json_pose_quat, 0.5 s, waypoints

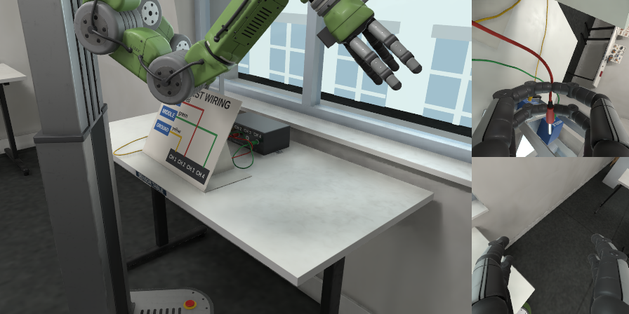R 538 -390 462, 65 -28 -71, -22 -96 18, 126, tips 18 -74 147, 18 74 147, -18 74 147, -18 -74 147. L 155 584 202, -64 38 -67, -61 28 74, 0, tips 19 7 130, 18 -5 131, -18 -11 130, -18 12 129. Base. Camera 221 -1075 609, 7 92 -39, 100 -8 0
{"right": {"position": [0.538, -0.390, 0.462], "rotation": [0.123, 0.921, -0.070, 0.363], "gripper": 0.126, "thumb": [0.018, -0.074, 0.147], "index": [0.018, 0.074, 0.147], "middle": [-0.018, 0.074, 0.147], "ring": [-0.018, -0.074, 0.147]}, "left": {"position": [0.155, 0.584, 0.202], "rotation": [0.189, 0.479, -0.777, -0.362], "gripper": 0.000, "thumb": [0.019, 0.007, 0.130], "index": [0.018, -0.005, 0.131], "middle": [-0.018, -0.011, 0.130], "ring": [-0.018, 0.012, 0.129]}, "base": [0.000, 0.000, 0.000]}

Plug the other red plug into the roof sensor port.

{"left": {"position": [0.097, 0.664, 0.257], "rotation": [0.186, 0.318, -0.872, -0.324], "thumb": [0.019, -0.006, 0.121], "index": [0.018, 0.016, 0.115], "middle": [-0.018, 0.008, 0.118], "ring": [-0.018, -0.006, 0.118]}, "base": [0.000, 0.000, -0.001]}
